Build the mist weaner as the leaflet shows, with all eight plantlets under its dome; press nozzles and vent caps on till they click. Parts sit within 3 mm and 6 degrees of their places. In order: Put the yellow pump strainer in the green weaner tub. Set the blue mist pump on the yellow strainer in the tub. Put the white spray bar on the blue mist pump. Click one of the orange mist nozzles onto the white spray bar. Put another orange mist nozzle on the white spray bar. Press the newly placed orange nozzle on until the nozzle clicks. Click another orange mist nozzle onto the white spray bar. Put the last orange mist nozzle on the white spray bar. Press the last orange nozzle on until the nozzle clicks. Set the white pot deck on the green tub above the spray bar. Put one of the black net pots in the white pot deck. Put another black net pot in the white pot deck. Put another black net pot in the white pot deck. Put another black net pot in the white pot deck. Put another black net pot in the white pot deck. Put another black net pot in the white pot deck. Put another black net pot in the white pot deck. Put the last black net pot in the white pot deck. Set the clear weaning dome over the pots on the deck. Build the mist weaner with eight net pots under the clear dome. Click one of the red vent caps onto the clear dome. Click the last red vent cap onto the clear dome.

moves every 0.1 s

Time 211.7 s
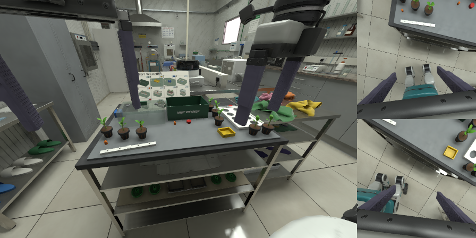C530 R550534314500600500587500550128e608488270 L466523294500600500587500550128e431477231 E470530

hold
R500498500 L500498500
R500493500e500493500 L500493500e500493500
R500487500e500486500 L500487500e500486500
R500482500e500481500 L500482500e500481500
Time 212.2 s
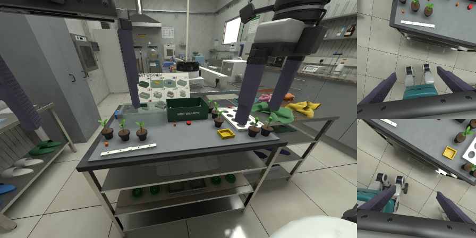C530 R550534314500600500587500550128e608488270 L465522294500600500587500550128e431478231 E470530

R500477500e499479500 L500477500e501480500
R500474500e498478500 L500474500e502479501
R500477500e499479500 L500477500e501480501
R500480500e500480500 L500480500e500480500
R500481500e500480500 L500480500e500480500
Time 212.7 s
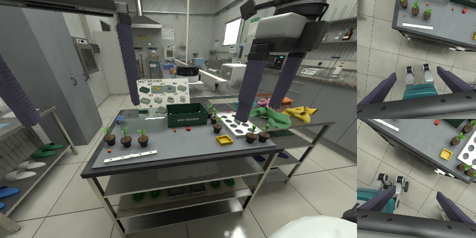C530 R550532314500600500587500550128e607488270 L465521294500600500587500550128e432478231 E470530

R500482500e501480500 L500481500e499480500
R500480500e500480500 L500480500e500479500
R500479500e500480500 L500479500e500479500
R500480500e500480500 L500480500e500479500
R500480500e500480500 L500480500e500480500
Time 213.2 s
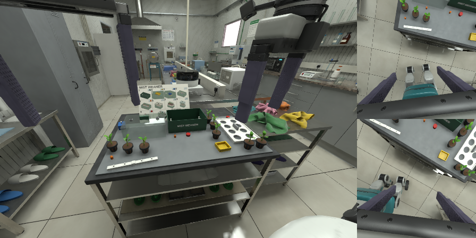C530 R550532314500600500587500550128e607488270 L465521294500600500587500550128e432478231 E470530

R500480500e500480500 L500480500e500480500
R500480500e500480500 L500481500e499480500
R500481500e501480500 L500481500e499480500
R500484500e502481500 L500483500e498480499
R500489500e502485500 L500489500e498482499
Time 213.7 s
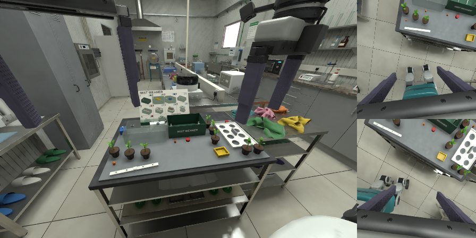C530 R550534314500600500587500550128e607488270 L466522294500600500587500550128e432478231 E470530

R500495500 L500495500e498491499
hold
L500500500
hold
hold
hold
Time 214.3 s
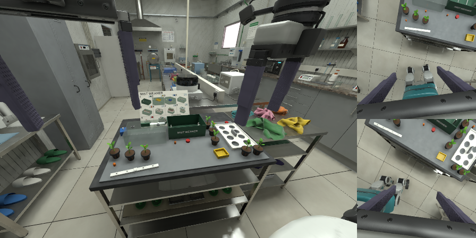C530 R550534314500600500587500550128e608488270 L466523294500600500587500550128e431477231 E470530

B500500493
B500500483
B500500479
B500500487
B502500492
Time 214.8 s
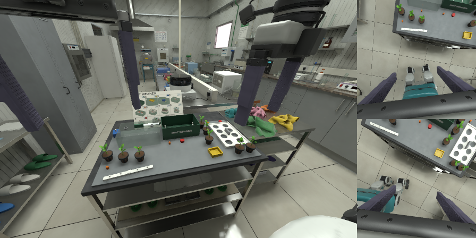C530 R550534314500600500587500550128e607488271 L466523294500600500587500550128e431477231 E470530

B507500488
B512500477
R501500501 B518499466
L501500501 B522499457
B526499449
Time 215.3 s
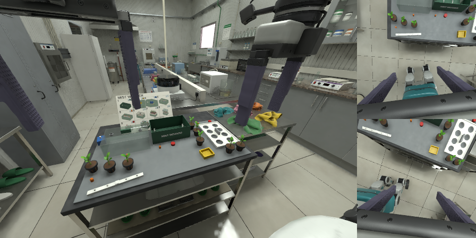C530 R550534314500600500587500550128e607488271 L466523294500600500587500550128e431477228 E470530

B530499441
L500500501 B534498434
B536497429
B538497426
R501500500 L501500500 B539497423
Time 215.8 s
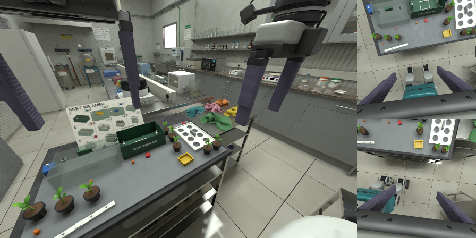C530 R550534314500600500587500550128e607488271 L466523294500600500587500550128e432477227 E470530

B540497421
R501500500 B540497422
B539498424
B537498426
B535497430
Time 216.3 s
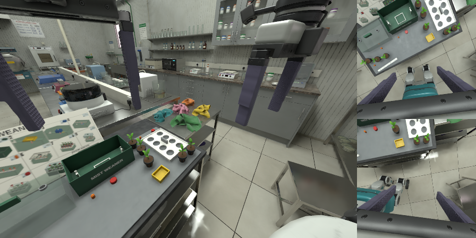C530 R551534314500600500587500550128e608488271 L466523294500600499587500550128e432477227 E470530

B533497436
B529498442
B525499450
B521500459
R499500499 B517500468
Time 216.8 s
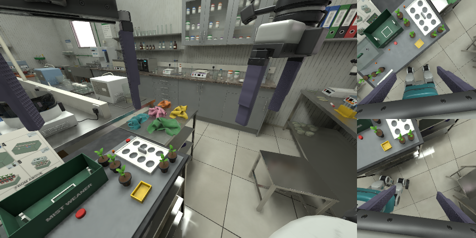C530 R550534314500600500587500550128e608488271 L466523294500600499587500550128e432477229 E470530

R499500500 B511500477
B506500487
R500499499 L500499498
hold
R499500500 L499500500
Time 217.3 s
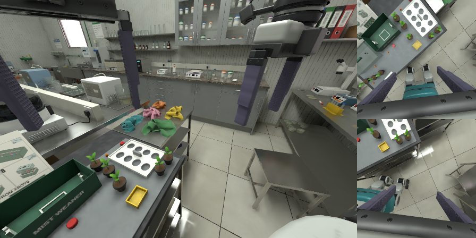C530 R550534314500600500587500550128e608488270 L466523294500600500587500550128e431477231 E470530

hold
hold
hold
hold
E507503
E528513
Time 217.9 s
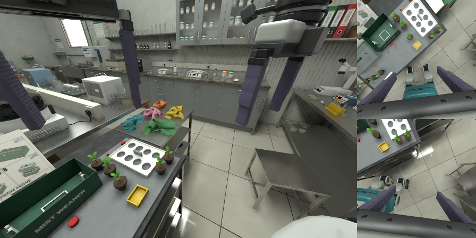C530 R551534313500600500588500548128e608487269 L467523294500600500587500549128e431477232 E471530

E560529
E593544
E616555
E625559
E616555
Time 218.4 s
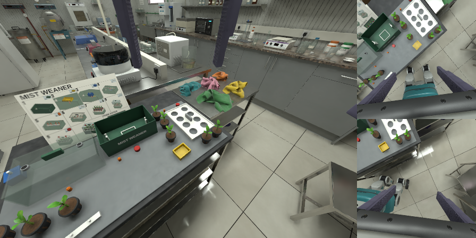C545 R589528277500600500600500496128e615482210 L506517305500600500600500497128e444472269 E501545

E591543
E556526
hold
hold
hold
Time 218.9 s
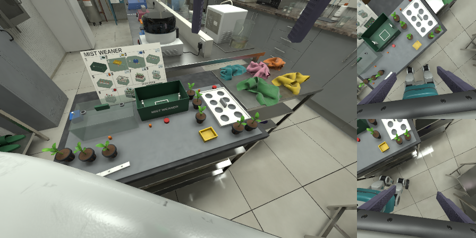C551 R598526254500600500596500471128e606479183 L525515302500600500596500471128e456469284 E516551

hold
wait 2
L502514503501497500500
L504530507502494500460
L506542511502492499460
L507550513502490499460
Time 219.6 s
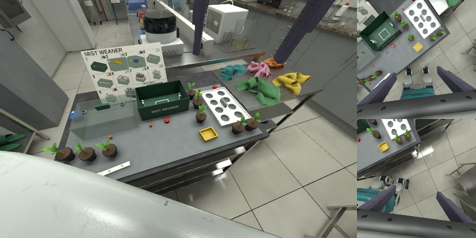C551 R598526254500600500596500471128e606479183 L527526305500600502598500479128e455471287 E516552

L507553513502490499500
L507553513503490499476
L508553513503489500500
L508554513503489500500
L507553513503490499500
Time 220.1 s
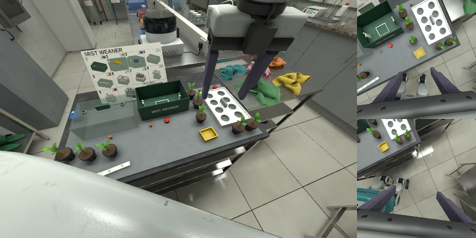C551 R598526254500600500596500471128e606479182 L531556312499600507600501499087e458478295 E516552

L507553513503490499500e516513508
L507553512503490500500e521514505
L507553512503490500500e522517506
L507553513503490500500e521524512
L507552514503489500500e519531516
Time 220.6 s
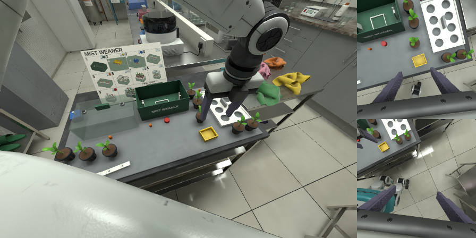C551 R598526254500600500596500471128e606479183 L535586319497599512598501519087e469488300 E516552

L507553513503489500500e517538518
L507552512504490500500e514544519
L506544511503492500500e509542517
L504533508502493500500e506535512
L502518505e504520506
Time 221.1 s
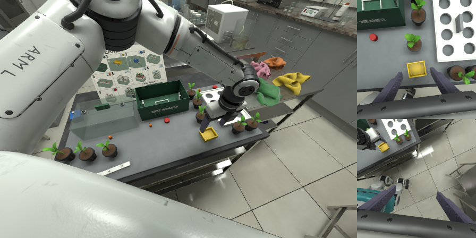C552 R598526254500600500596500471128e606479182 L538611325494599515593500536087e476510309 E516552

L501505502501499500500e500506502
hold
hold
L500508498
L499517496e501514504
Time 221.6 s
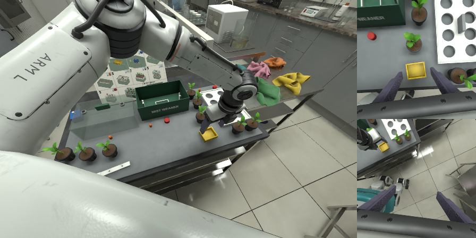C551 R598526254500600500596500471128e606479183 L539614325494598516593500537087e477512309 E516552

L499523495e500521506
L500524498500500500497
L501519499
L500512500e501511502
L500506500500500500497e498507502
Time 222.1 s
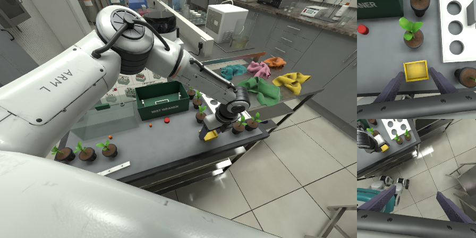C551 R598526254500600500596500471128e606479183 L538624324493598516593500537084e477521311 E516552

hold
L500500500500500500497
hold
L500500500500500500497
hold
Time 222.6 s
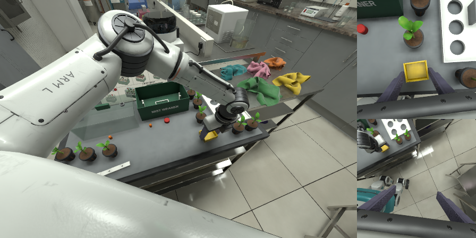C552 R598526254500600500596500471128e606479183 L538625324493598516593500537075e477522311 E516552

L500500500500500500497
hold
L500500500500500500497
hold
L500500500500500500497
hold
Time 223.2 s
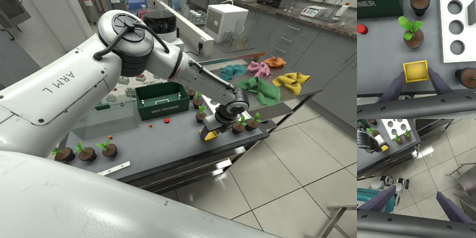C552 R598526254500600500596500471128e606479182 L538625324493598516593500537070e477522311 E516552

L500498500
L499486501
L498472502
L496460503
L494451505
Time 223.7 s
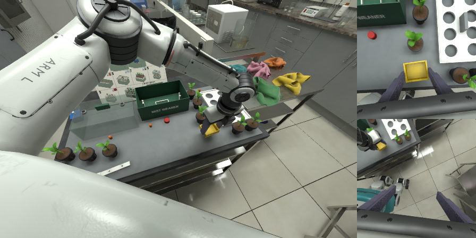C552 R598526254500600500596500471128e606479182 L537611325494598516593500537070e474516312 E516552

L491448507e483470498
L488451510500501500500e482471497
L480462518
L471476526500501500500
L464489533500502501500
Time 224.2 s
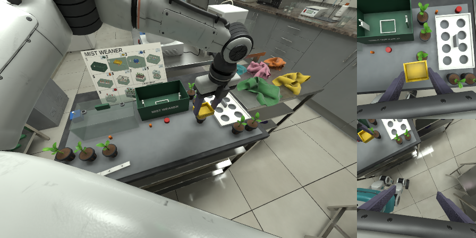C551 R598526254500600500596500471128e606479183 L526590335495598517594499535070e460504312 E516552

L461497535500502501500
L460500536e468502506
L460501536500501500500e469502504
L461502536500502500500e471505503
L461504536500502500500e473508503
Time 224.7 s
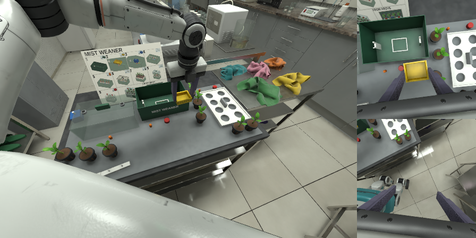C552 R598526254500600500596500471128e606479182 L505591355495599516595500532070e443505316 E516552

L461504536500502501500e475509502
L460505536e479510502
L461507536501501500500e480510501
L462508534501502500500e482511501
L468509528e488511502
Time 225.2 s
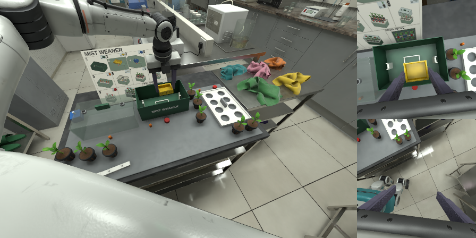C552 R598526254500600500596500471128e606479182 L484594375495599516596500529070e431511317 E516552

L476509522e494509502
L487506512
hold
hold
L501499500
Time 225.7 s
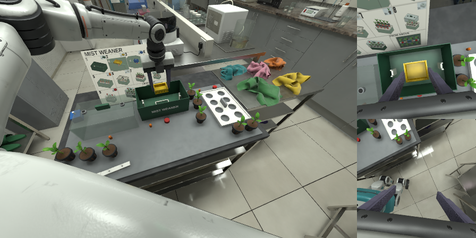C551 R598526254500600500596500471128e606479183 L479597379495598517596500529070e429514318 E516552

L501501500
L501510497500501500500
L501520493
L500529495500500500500
L501534499
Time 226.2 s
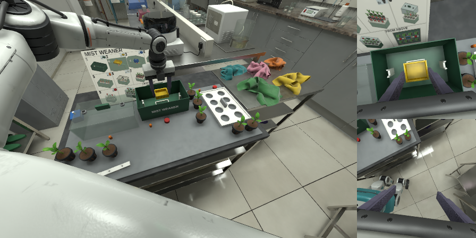C551 R598526254500600500596500471128e606479183 L479607377495598517596500528070e428517318 E516552

L501537500
L500535500e505515503
L500528500e505511502
L500520499
L500513500
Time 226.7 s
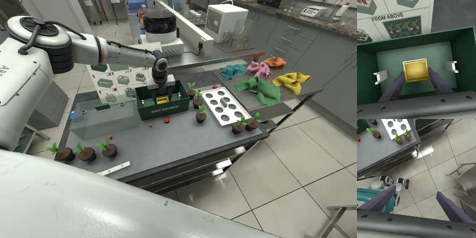C552 R598526254500600500596500471128e606479182 L479622377495598517596500528070e431525320 E516552

L500509500
L500505500
hold
hold
L500500500500500500507
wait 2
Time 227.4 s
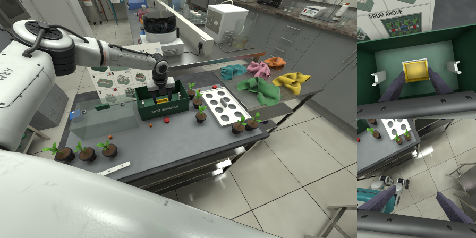C552 R598526254500600500596500471128e606479183 L479624377495598517596500528072e431527320 E516552

hold
hold
hold
L499486500
L496472499500502500500
L488461498500504500500e481478493
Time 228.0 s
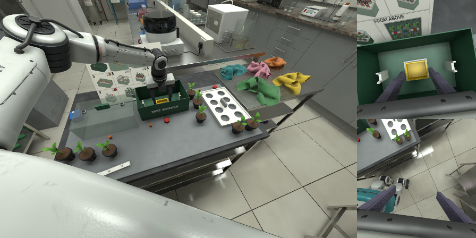C552 R598526254500600500596500471128e606479182 L479618377495598517596500527077e429523319 E516552

L479457496499507500500e474476490
L472457494498510500500e467480487
L466462492498512500500e464485485
L459472491498514500500e461490482
L454481491497516500500e460495479
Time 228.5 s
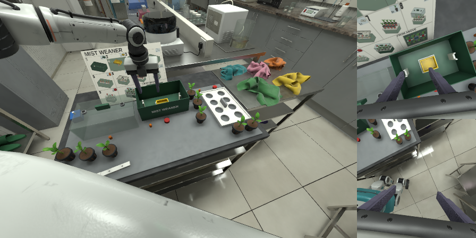C551 R598526254500600500596500471128e606479183 L462597374499599516600500507077e410514312 E516552

L451488490497517500500
L449492489497517501500
L449493490497517501500
L449494490497518501500
L449494489498518501500
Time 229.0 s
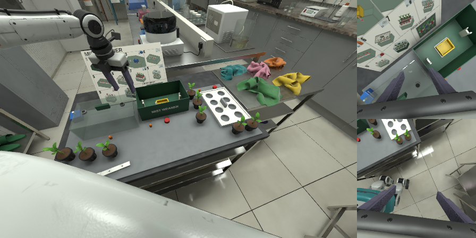C552 R598526254500600500596500471128e606479182 L434592368504599510597499474077e390517300 E516552

L449494489498518502500e477506478
L448496489498518502500e481505480
L448497490498518502500
L448499490498517502500
L448500490498518502500
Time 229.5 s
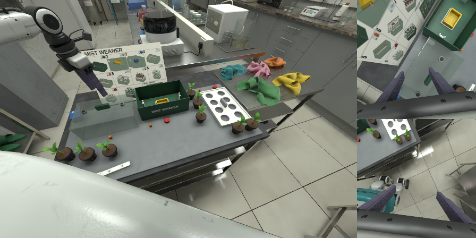C552 R598526254500600500596500471128e606479182 L406590363504600506582500443077e379522288 E516552

L448503489498518502500
L449506489498518503500
L450510490498517503500
L451516491498517503500
L454524491499516502500
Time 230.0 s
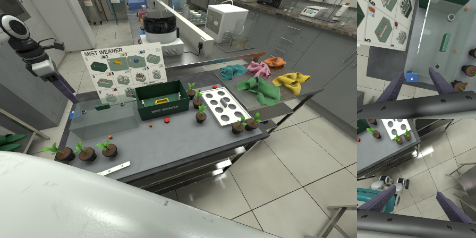C551 R598526254500600500596500471128e606479183 L378594358502600501559500419077e374527282 E516552

L460529492499514502500
L472530495500509502500
L485527498500505502500
L494516499500503501500
L498505500
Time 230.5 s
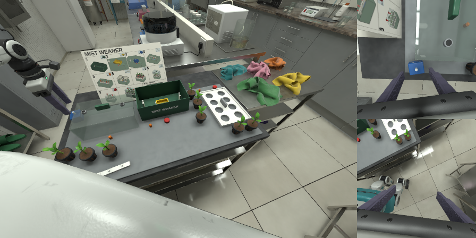C552 R598526254500600500596500471128e606479182 L364608355500600500545500411077e374530281 E516552

hold
hold
L501510501500499500500
L501521501
L500528500500499500500
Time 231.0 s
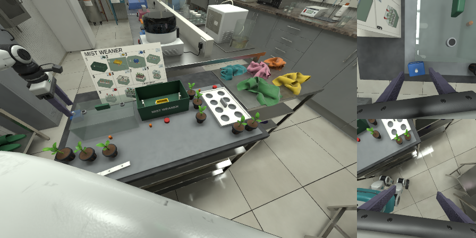C551 R598526254500600500596500471128e606479183 L364613355500600500546500411077e374531282 E516552

L500529500501499500495
L500523500
L500515500500500500500
L500507500
L500502500500500500495
